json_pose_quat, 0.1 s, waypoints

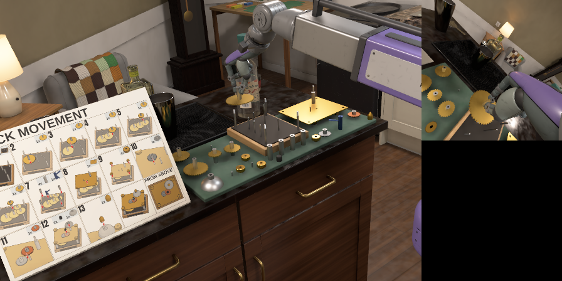R 676 366 185, 0 0 -100, 86 52 0, 0, tips 15 41 122, 16 63 122, 7 33 72, -8 29 65, -17 31 57. Base. Camera -411 626 599, 88 -13 -45, -21 -97 -12
{"arm": {"position": [0.676, 0.366, 0.185], "rotation": [0.001, 0.491, 0.871, 0.002], "gripper": 0.000, "thumb": [0.015, 0.041, 0.122], "index": [0.016, 0.063, 0.122], "middle": [0.007, 0.033, 0.072], "ring": [-0.008, 0.029, 0.065], "little": [-0.017, 0.031, 0.057]}, "base": [0.000, 0.000, 0.000]}

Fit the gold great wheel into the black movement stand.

{"arm": {"position": [0.668, 0.275, 0.182], "rotation": [0.002, 0.543, 0.840, 0.000], "thumb": [0.016, 0.050, 0.118], "index": [0.017, 0.057, 0.121], "middle": [0.007, 0.032, 0.072], "ring": [-0.008, 0.030, 0.063], "little": [-0.016, 0.031, 0.058]}, "base": [0.000, -0.001, 0.000]}
